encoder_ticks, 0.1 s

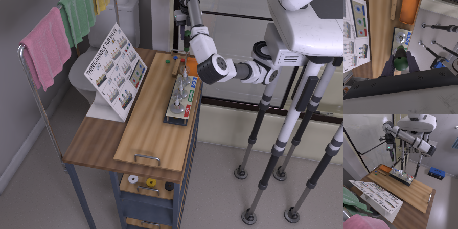R joints -42 112 54 109 54 112 -5, 574 -120 326, 0 -1 -100, -97 -22 0, 31. Torso joints 596. Camera 663 1103 1096, -2 -69 -72, -100 1 2
1564,3326,2665,3294,2664,3324,1996,31,596

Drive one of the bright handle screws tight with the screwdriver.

1572,3316,2664,3295,2671,3333,2324,27,597
